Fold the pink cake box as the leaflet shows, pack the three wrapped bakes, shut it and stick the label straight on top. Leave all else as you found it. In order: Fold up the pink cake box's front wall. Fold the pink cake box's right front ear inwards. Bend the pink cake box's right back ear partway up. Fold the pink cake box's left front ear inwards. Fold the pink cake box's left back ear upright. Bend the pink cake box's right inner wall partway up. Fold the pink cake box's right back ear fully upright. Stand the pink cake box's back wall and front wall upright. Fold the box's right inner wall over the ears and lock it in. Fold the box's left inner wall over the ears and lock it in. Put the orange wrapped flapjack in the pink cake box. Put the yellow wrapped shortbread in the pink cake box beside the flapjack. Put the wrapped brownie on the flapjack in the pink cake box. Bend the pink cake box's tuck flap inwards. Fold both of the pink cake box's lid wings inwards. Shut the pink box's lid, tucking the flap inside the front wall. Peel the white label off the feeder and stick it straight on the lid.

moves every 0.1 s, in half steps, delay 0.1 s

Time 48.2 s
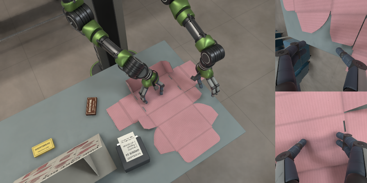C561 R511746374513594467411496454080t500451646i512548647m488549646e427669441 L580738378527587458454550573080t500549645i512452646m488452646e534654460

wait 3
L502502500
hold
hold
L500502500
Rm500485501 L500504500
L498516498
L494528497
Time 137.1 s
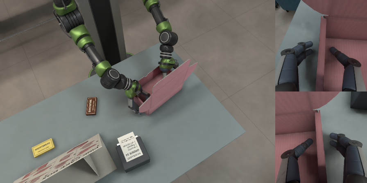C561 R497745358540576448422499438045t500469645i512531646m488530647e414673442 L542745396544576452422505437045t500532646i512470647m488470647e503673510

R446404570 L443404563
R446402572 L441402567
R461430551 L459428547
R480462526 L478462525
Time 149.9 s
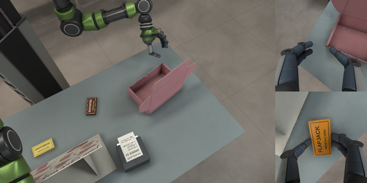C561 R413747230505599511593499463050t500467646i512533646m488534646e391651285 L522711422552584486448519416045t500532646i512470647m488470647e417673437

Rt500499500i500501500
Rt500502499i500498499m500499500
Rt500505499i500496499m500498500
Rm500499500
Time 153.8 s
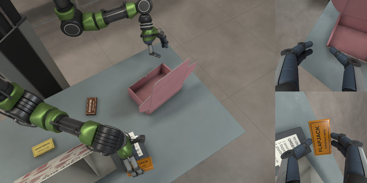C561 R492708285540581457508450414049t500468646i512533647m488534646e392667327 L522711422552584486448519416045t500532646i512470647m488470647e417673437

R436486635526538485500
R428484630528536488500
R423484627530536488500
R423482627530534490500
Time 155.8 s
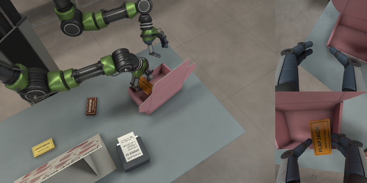C561 R501721380510599490426501433049t500468646i512533647m488534646e399665349 L522711422552584486448519416045t500532646i512470647m488470647e417673437

hold
hold
hold
hold
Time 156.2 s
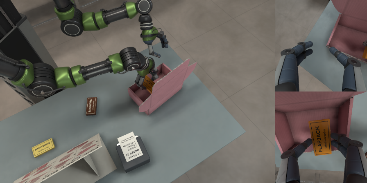C561 R504723382508599491423500436049t500468646i512533647m488534646e404663351 L522711422552584486448519416045t500532646i512470647m488470647e417673437

hold
R498500498
R499498496
hold
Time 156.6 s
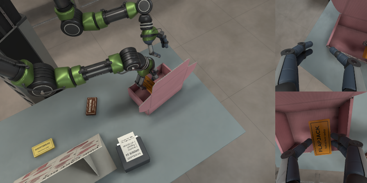C561 R505723382508599491423500436049t500468646i512533647m488534646e404663351 L523711422552584486448519416045t500532646i512470647m488470647e417673437

hold
hold
hold
R496536499
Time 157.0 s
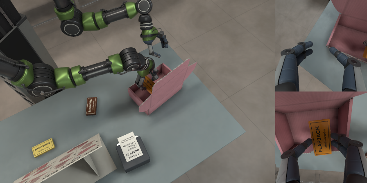C561 R504723382508599491423500436049t500468646i512533647m488534646e404663350 L522711422552584486448519416045t500532646i512470647m488470647e417673437

R496574499
R494606501
R494610501498502500500
R494586499
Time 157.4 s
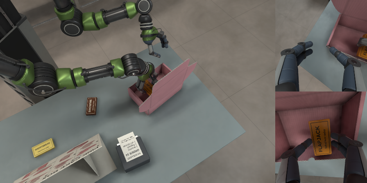C561 R504734382508599491423500436049t500468646i512533647m488534646e405662351 L522711422552584486448519416045t500532646i512470647m488470647e417673437

R496558499
R496532499
R496522499
R496512499
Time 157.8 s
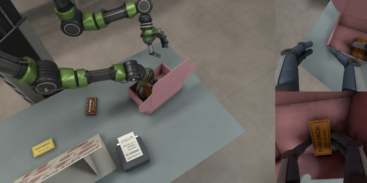C561 R504744382508599490423499437049t500468646i512533647m488534646e408660352 L522711422552584486448519416045t500532646i512470647m488470647e417673437

R498506500
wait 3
Rt500502500i500499500m500499500
Rt500499500i500499500m500499500
Rt500498500i500502500m500502500
Rt500497500i500503500m500503500
Rt500496500i500504500m500505500
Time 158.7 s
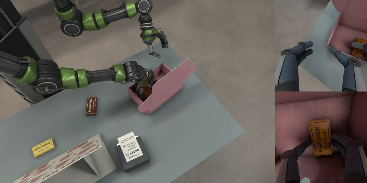C561 R504746382508599490423500437051t500466646i512534647m488535646e408660352 L522711422552584486448519416045t500532646i512470647m488470647e417673437

Rt500494500i500505500m500506500
Rm500507500
hold
Ri500501500
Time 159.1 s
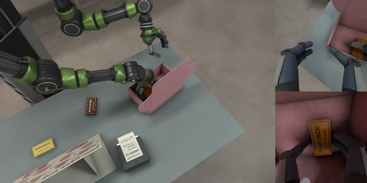C561 R504746382508599490423500437062t500461646i512539647m488540646e408660352 L522711422552584486448519416045t500532646i512470647m488470647e417673437

Rm500500501
Rm500499500
hold
R498492498
R498478500m500499500
R498454500m500498500
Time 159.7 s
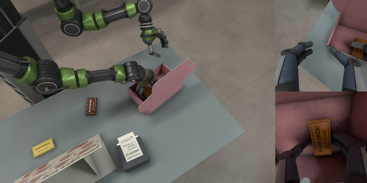C561 R504745382508599490423500437063t500460646i512539647m488541646e408660352 L522711422552584486448519416045t500532646i512470647m488470647e417673437

R498424500
R493404495500498500500
R485398488
R469408476
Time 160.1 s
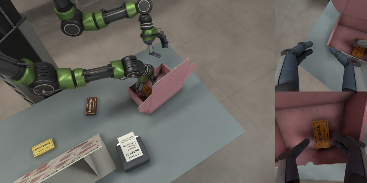C561 R504734382508599490423500436062t500460646i512539647m488540646e405662351 L522711422552584486448519416045t500532646i512470647m488470647e417673437

R451428461500496500500
R431446444500494500500
R414462430500492500500
R404470421500492502500
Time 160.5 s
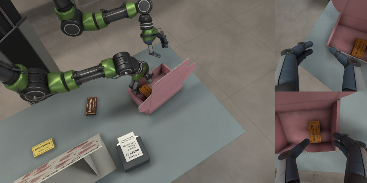C561 R496722375509599491424500435062t500460646i512539647m488540646e396666347 L522711422552584486448519416045t500532646i512470647m488470647e417673437

R400476416500492502500
R398476416500492502500
R398478418500492500500
R398478418500492500500
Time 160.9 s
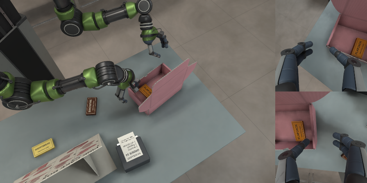C561 R481718362509599491427500431062t500460646i512539647m488540646e380671341 L522711422552584486448519416045t500532646i512470647m488470647e417673437

R398478418500492500500
R398478416498492502500
R398478416498492502500
R416480430
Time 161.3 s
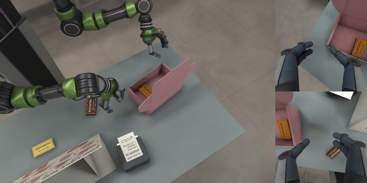C561 R464715349509599492431500428062t500460646i512539647m488540646e363673338 L522711422552584486448519416045t500532646i512470647m488470647e417673437

R445488456500496500500
hold
R491498495
hold
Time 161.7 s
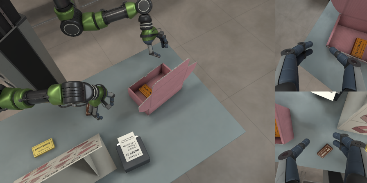C561 R456713342510599492432501426062t500460646i512539647m488540646e354672339 L522711422552584486448519416045t500532646i512470647m488470647e417673437

hold
hold
B500505498
B499512494
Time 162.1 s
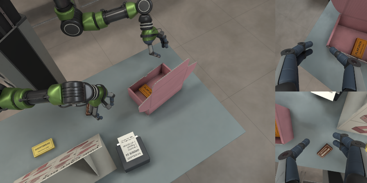C561 R456713342509599492432500426062t500460646i512539647m488540646e353672339 L522711422552584486448519416045t500532646i512470647m488470647e417673437

B498521489
B497529484
B496538480
B495545477
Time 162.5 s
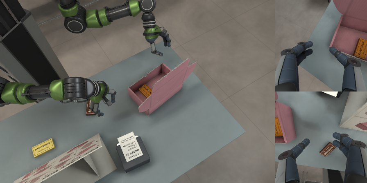C561 R457713347509599492430501429062t500460646i512539647m488540646e355672347 L527711425552584485445519418045t500532646i512470647m488470647e421673442

B495551474
B495556470
B495561467
B495564466
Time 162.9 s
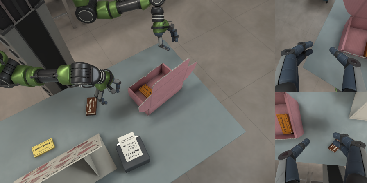C561 R461713362508599491424500435062t500460646i512539647m488540646e359672367 L537711433550584481439519423045t500532646i512470647m488470647e433673458

B495567465
B495568464
B495568464
B495566465
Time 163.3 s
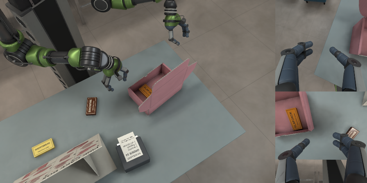C561 R469713378507599490418500443062t500460646i512539647m488540646e368672394 L552711442548584475431519430045t500532646i512470647m488470647e450673477

B495564466
B495561468
B495556470
B495550473
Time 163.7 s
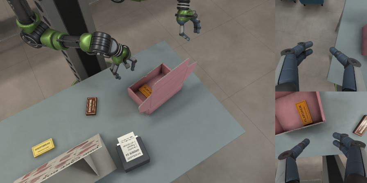C561 R478713393506599489413500451062t500460646i512539647m488540646e378672419 L566711449545584471425519437045t500532646i512470647m488470647e469673493

B496544477
R496500497500500500500 B497537481
B497529485
R496500497 B498520489
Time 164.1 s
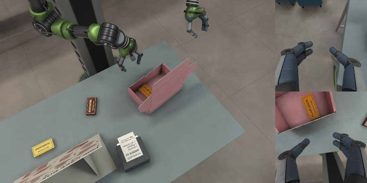C561 R484713403505599489410500457062t500460646i512539647m488540646e387672436 L576711452543584468421518442045t500532646i512470647m488470647e483673504

B499512493
R494498499
hold
hold
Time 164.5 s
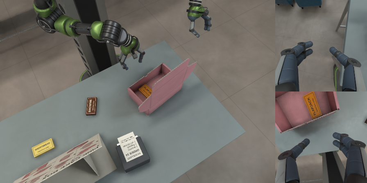C561 R486713405505599489409500459062t500460646i512539647m488540646e390672442 L579711453543584467420519443045t500532646i512470647m488470647e487673507

hold
hold
R476504469500512500500t500497500i500503500m500502500
R452508433502524500500t500496500m500503500
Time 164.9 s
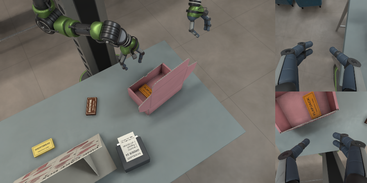C561 R485713405505599489409500459062t500460646i512539647m488540646e390672441 L578711452543584467420519443045t500532646i512470647m488470647e487673507

R430514404502534498500t500497500i500503500
R423516395502538498500
R419516392502538498500
R421516393502538498500
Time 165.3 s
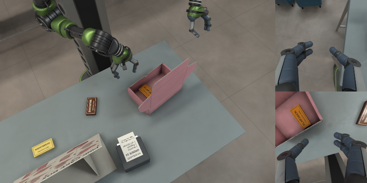C561 R475715390504599490403501475068t500457646i512542647m488542646e389672445 L578711453543584467420519443045t500532646i512470647m488470647e487673507

R421514395502538500500
R421514395502540500500
R419514396502540500500
R417516398502540500500
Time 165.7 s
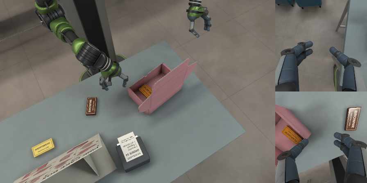C561 R463718373503600491400502497068t500457646i512542647m488542646e392672446 L578711453543584467420519443045t500532646i512470647m488470647e487673507

R412516402502538500500
R412516406502538500500
R409514409502538500500
R407514413502540500500
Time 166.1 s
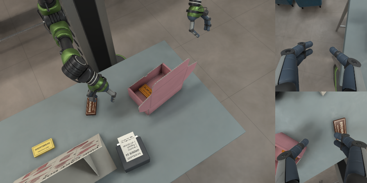C561 R449721358501600493402503518068t500457646i512542647m488542646e396672444 L578711452543584467420519443045t500532646i512470647m488470647e487673507

R404514415502540500500
R402516416502538500500
R400516420502538500500
R395516424502538500500
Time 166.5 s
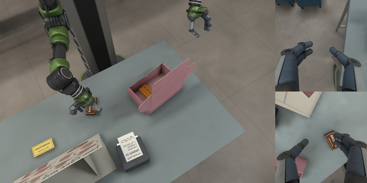C561 R434723344501600494408503539068t500457646i512542647m488542646e399673439 L578711452543584467420519443045t500532646i512470647m488470647e487673507

R393514427502538500500
R390514429502538500500
R390514433502538500500
R388514435502540500500
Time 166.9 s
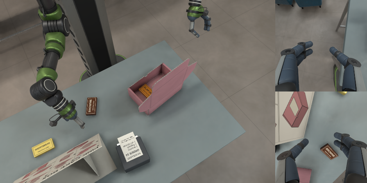C561 R417726332500600496418502557068t500457646i512542647m488542646e399672431 L578711452543584467420519443045t500532646i512470647m488470647e487673507

R385514438502540500500
R383514440502538500500
R383514440502538500500
R383514440502538500500
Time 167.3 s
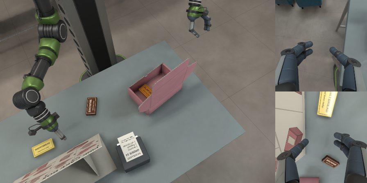C561 R399728322500600498433502574068t500457646i512542647m488542646e398672423 L578711452543584467420519443045t500532646i512470647m488470647e487673507

R383514440502538500500
R388514445502536500500
R418510461502526500500
hold
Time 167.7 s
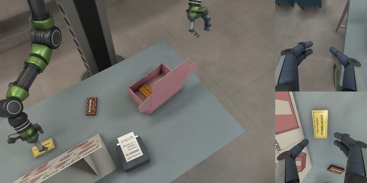C561 R380731312500600500449500586068t500457646i512542647m488542646e393669412 L578711452543584467420519443045t500532646i512470647m488470647e487673507

hold
hold
hold
hold
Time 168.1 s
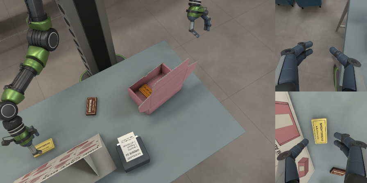C561 R377731311500600500453500588068t500457646i512542647m488542646e391668409 L578711452543584467420519443045t500532646i512470647m488470647e487673507

hold
R500528500500502500500
R500554498
R500570498
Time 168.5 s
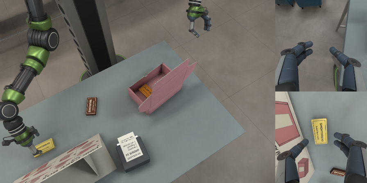C561 R377733310500600500453500588068t500457646i512542647m488542646e391668409 L578711452543584467420519443045t500532646i512470647m488470647e487673507

R500566500
R500556500498502500500
R500544502
R500528502
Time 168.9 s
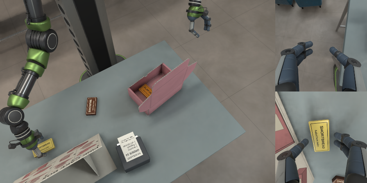C561 R377744310500600500454500589068t500457646i512542647m488542646e391667407 L578711452543584467420519443045t500532646i512470647m488470647e487673507

hold
R500504502
hold
hold
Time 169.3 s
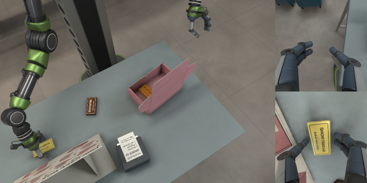C561 R377747310500600500454500589068t500457646i512542647m488542646e391667406 L578711452543584467420519443045t500532646i512470647m488470647e487673507

hold
hold
hold
R499498504
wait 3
Rt500504500i500496500m500496500
Rt500505500i500495500m500495500
Rt500505500i500495500m500495500
Rt500505500i500495500m500495500
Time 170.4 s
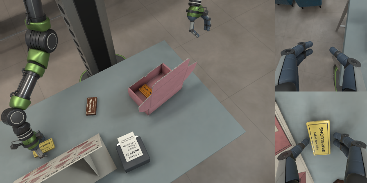C561 R377747310500600500454500589063t500459646i512540647m488540646e391667406 L578711452543584467420519443045t500532646i512470647m488470647e487673507

Rt500505500i500495500m500495500
Rt500505500i500495500m500495500
Rt500505500i500495500m500495500
Rt500505500i500495500m500495500
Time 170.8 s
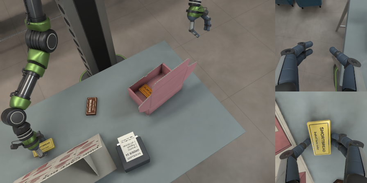C561 R377747310500600500454500589052t500465646i512534647m488534647e391667406 L578711452543584467420519443045t500532646i512470647m488470647e487673507

Rt500501500i500499500m500499500
Rt500504499i500498499m500498499
hold
Ri500497499
Rm500497500
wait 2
R503466504500498500500
R511438510500496500500
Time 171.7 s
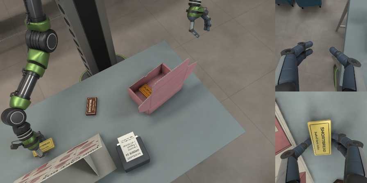C561 R377747310500600500454500589049t500467645i512533646m488533647e391667406 L578711452543584467420519443045t500532646i512470647m488470647e487673507

R522418517500492500500
R535416525500486500500
R550424537500480500500
R565434543500476500500
